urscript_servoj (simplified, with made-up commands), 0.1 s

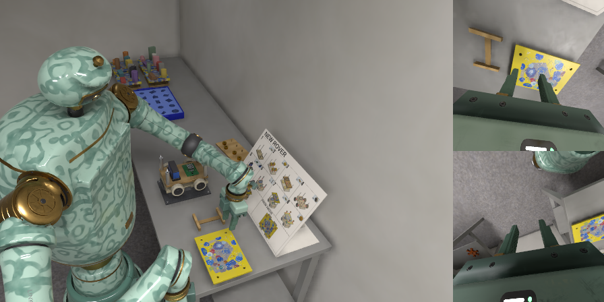R joints 47 58 -49 126 111 -124 81, 374 -267 179, 3 2 -100, -33 94 0, 42. L joints 51 20 -51 92 104 -135 -44, 459 113 118, -9 -6 -99, 56 -83 0, 42. Torso joints 367. Base. Camera 499 -677 1008, -7 80 -59, 99 13 6
right: servoj([0.8139, 1.0103, -0.8513, 2.2056, 1.9413, -2.1650, 1.4178])
right: rq_move(157)
left: servoj([0.8843, 0.3561, -0.8963, 1.5981, 1.8153, -2.3573, -0.7613])
left: rq_move(158)
set_torso([0.367])
set_base([0.000, 0.000, 0.0000])

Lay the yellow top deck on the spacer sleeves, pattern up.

right: servoj([0.8098, 0.8446, -0.9425, 2.2030, 1.8289, -2.1949, 1.5116])
left: servoj([0.8802, 0.2075, -0.8204, 1.3093, 1.5836, -2.2319, -1.0591])
set_base([0.000, 0.000, -0.0001])
